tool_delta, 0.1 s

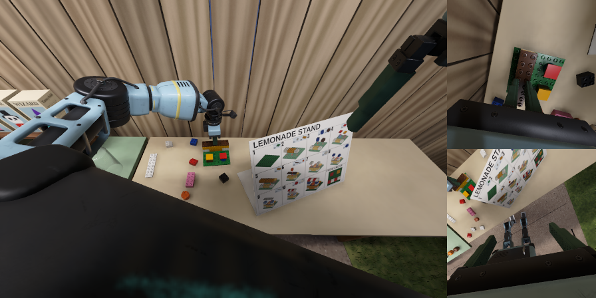R 223 124 122, 0 100 0, 94 0 -34, 110. L -40 529 464, 0 100 0, 9 0 -100, 14. Base. Head 20 52. Camera 1377, 0 79 62, 100 0 0

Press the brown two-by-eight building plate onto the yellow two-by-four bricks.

R500500501500500500500 L499501502500500500500 B500500500
